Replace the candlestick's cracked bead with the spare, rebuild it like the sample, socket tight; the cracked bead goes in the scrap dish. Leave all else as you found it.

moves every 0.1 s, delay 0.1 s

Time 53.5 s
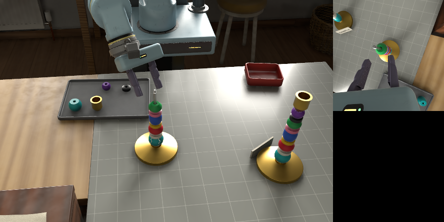C542 R488620393533579448416500446041e502544486

R500500500
hold
R501502499
R504509495
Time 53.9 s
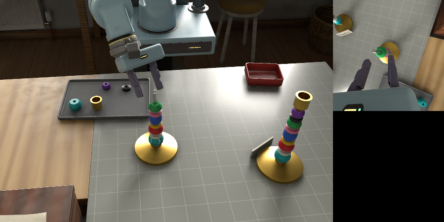C542 R488620392533579448415500447041e502544485

R507516491
R508517490
R507513493
R505508496
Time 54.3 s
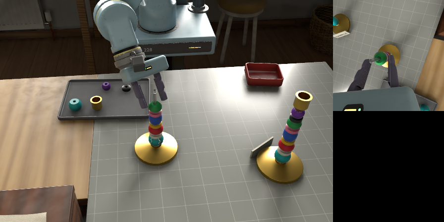C542 R491626388533579448415500447041e503548482

R504504499
hold
hold
hold
